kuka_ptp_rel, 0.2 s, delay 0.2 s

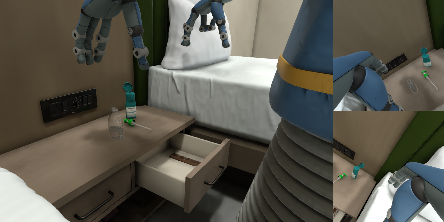R joints 136 22 -15 127 -22 31 -4, 559 -440 475, 0 0 -100, 100 0 0, 154, tips 26 -18 196, 42 168 198, 11 168 200, -18 65 107. L joints 124 -10 25 116 45 38 -29, 599 29 443, 0 0 -100, -100 0 0, 154, tips 44 8 199, 37 -172 197, 7 -171 199, -22 -170 193. Torso joints 156. Camera 100 495 528, 54 -77 -34, -82 -58 1

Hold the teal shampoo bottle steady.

L: GRIP(43.1)
L: SET_thumb({thumb_x -32.3, thumb_y -43.1, thumb_z -27.2})
L: SET_index({index_x 0.1, index_y 1.4, index_z 1.8})
L: SET_middle({middle_x 0.1, middle_y -9.8, middle_z -9.7})
L: SET_ring({ring_x -2.2, ring_y -12.8, ring_z -12.5})
